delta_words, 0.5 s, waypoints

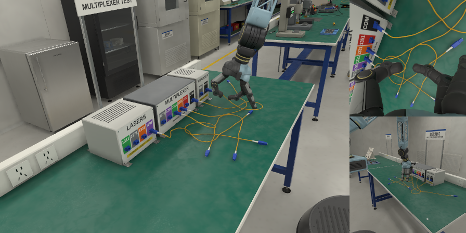R 186 474 1068, -32 94 14, 94 33 -5, 23, tips 0 -24 158, 30 125 157, 0 22 160, -30 125 157. Camera 585, -3 46 89, 100 7 0

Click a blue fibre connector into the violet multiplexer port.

R right 97 down 32 away 27 tipnear 10 cw 32 tipright 12 close 1t500500499i500500500m500501500r500500500
